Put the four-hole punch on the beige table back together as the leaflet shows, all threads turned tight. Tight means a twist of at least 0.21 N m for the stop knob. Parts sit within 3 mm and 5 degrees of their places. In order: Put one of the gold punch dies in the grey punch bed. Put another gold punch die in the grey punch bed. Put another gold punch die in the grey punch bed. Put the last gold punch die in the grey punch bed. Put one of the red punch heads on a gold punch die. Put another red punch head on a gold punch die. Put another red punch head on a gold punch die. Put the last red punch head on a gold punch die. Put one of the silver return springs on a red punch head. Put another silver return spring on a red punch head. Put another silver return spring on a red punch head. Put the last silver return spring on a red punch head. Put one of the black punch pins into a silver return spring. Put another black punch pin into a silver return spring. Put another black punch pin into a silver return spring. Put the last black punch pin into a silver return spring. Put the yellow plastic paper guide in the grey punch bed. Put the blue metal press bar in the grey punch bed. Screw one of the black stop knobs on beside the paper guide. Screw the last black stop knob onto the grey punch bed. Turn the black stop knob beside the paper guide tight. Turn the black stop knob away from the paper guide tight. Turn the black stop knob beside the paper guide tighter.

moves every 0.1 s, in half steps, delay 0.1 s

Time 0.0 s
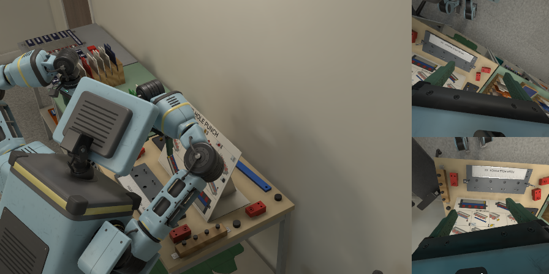C536 R451744566500600500425500567110e493710505 L380729598500600500425500567110e307696594

hold
R500496500 L500496500
R500486500e504508512 L498486499e499490502
R498472499e505508518 L498472499e499476502
R498460499e502494515 L500462500e498464499
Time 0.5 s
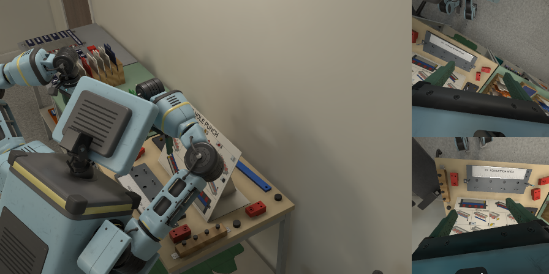C536 R451741566500600500425500567110e493710506 L380727597501600500425500567110e307695594

R500452500501500498500e497484512 L501452498501500498500e500458496
R500446500e494476510 L499446497e501456494
R500450500e493474507 L498450499e500458496
R500458500e495472504 L500458500e500458496
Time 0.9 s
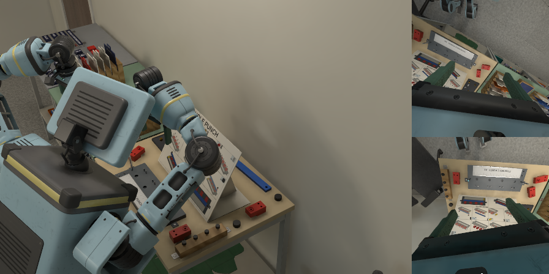C536 R451732566501600501425500567110e493707509 L380717597501600501425500567110e307687593

R500460500e496470502 L500460500e500458496
R499456497e494468501 L500458500e500456496
R498458499e494468501 L500456500e499456494
R500458500e493466500 L500458500e499456494
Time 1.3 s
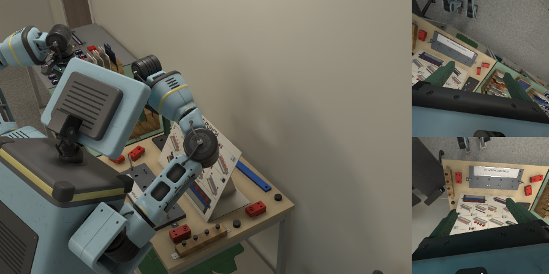C536 R451721566501600501425500567110e491700509 L380706597501600501425500567110e307677592

R500460500e494466499 L500460500e499456494
R500462500e494466499 L500462500e497456493
R500462500e494466499 L500462500e497456493
R500462500e493466496 L500462500e499456494
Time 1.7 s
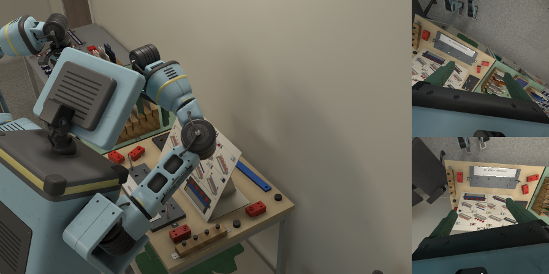C536 R451712566501600500425500567110e490693509 L380698597501600501425500567110e307668591

R500462500e492464495 L500460500e499454494
R502468501e493464493 L502468501e499452494
R502482504e495472492 L503482502e499458497
R502498504499500502500 L504496505499500502500
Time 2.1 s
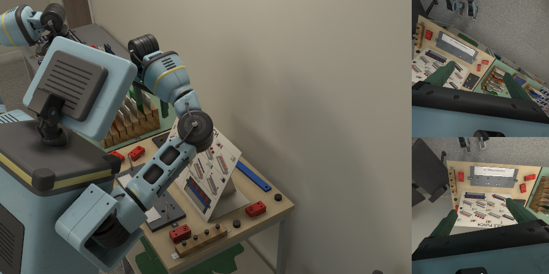C536 R451704566501600501425500567110e488685508 L380690597501600501425500567110e306658590

R503506502 L502504504
R502504501
hold
hold
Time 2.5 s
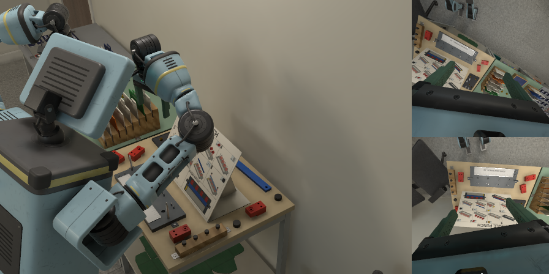C536 R452705567500600500425500567110e488684508 L380691598500600500425500567110e307655590

hold
B502503498
B505507494
B509513489
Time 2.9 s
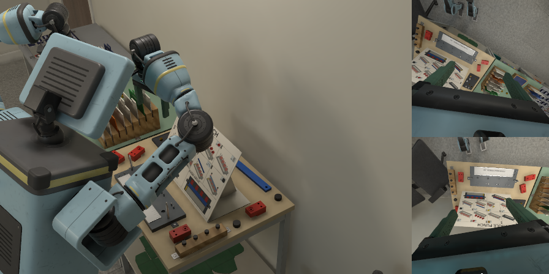C536 R452705567500600500426500567110e488684508 L381690598500600501426500567110e306655590

B512519484
B516524480
B519527477
B522531474
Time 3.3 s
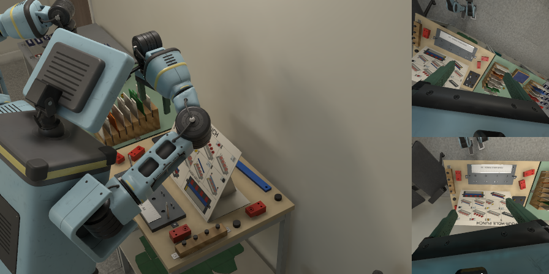C536 R453705573500600500429500571110e487684512 L384690608500600501429500571110e309655602

B523533472
B524535471
B524535471
B525535470
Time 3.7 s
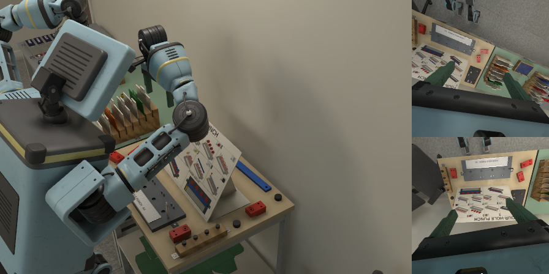C536 R456705584500600500435500576110e485684520 L390690624500600500435500576110e315655624

B524534471
B522532473
B520529475
B517525479
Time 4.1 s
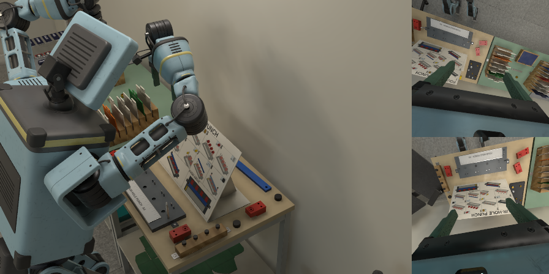C536 R460705593500600500441500581110e483684528 L397690639500600500441500581110e323655647

B514520483
B511515487
B507510491
B503505496
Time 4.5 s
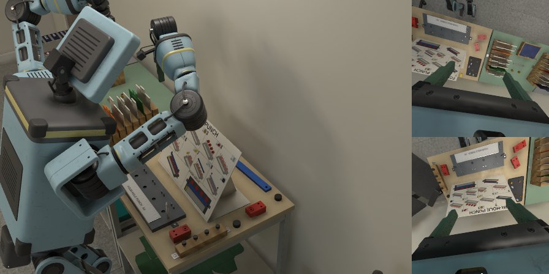C536 R463705600500600500446500584110e483684533 L403690649501600500446500584110e330655660

hold
hold
hold
hold
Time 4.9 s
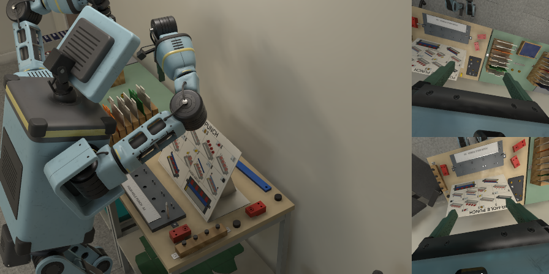C536 R463705600500600500447500584110e483684533 L403690649501600500447500585110e330655662

hold
hold
hold
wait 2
L501500498497496498500
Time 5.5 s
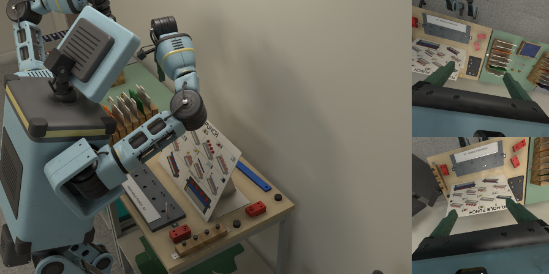C536 R463705600500600500447500584110e483684533 L403690649501600500447500585110e330655662

L502502497493492496500
L504502493493490493500
L505502492489486491500e485502498
L509500489484480488500e479504496
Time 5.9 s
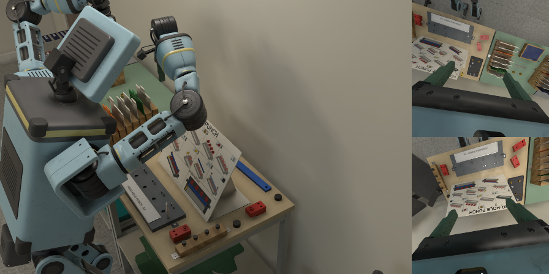C536 R463705600500600500447500584110e483684533 L404691648504600497443505582110e329656663

L510498488479474485500e475508498
L512498484475472484500e473512502
L515494483471468482500e470514503
L520490484467462482500e467518503
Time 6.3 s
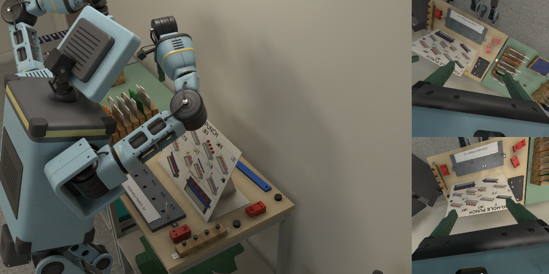C536 R463705600500600500447500584110e483684533 L406690646516597483431523568110e324657662

L521484485461458480500e466520502
L523478486453456480500e463524503
L525470487449454480500e462528504
L528462494443452481500e464530505
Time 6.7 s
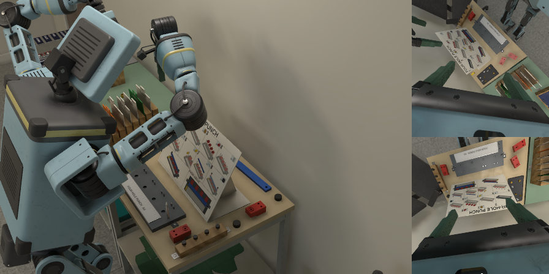C536 R463705600500600500447500584110e483684533 L411687642537586464420549534110e317662663

L529452499435450483500e462534507
L529446506428448483500e462538507
L527442517422448484500e462542507
L524438529416450487500e466546509
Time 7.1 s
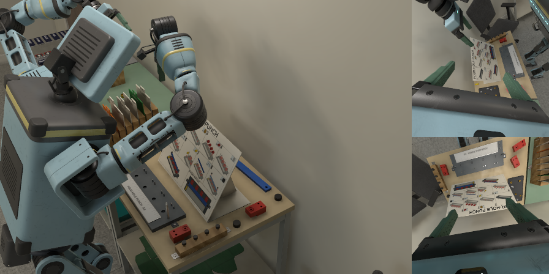C536 R463705600500600500447500584110e483684533 L417678642563557448425562476110e309669664

L521434542408452489500e469550511
L517436556400456490500e472552511
L513444570397460492500
L510454582390464495500
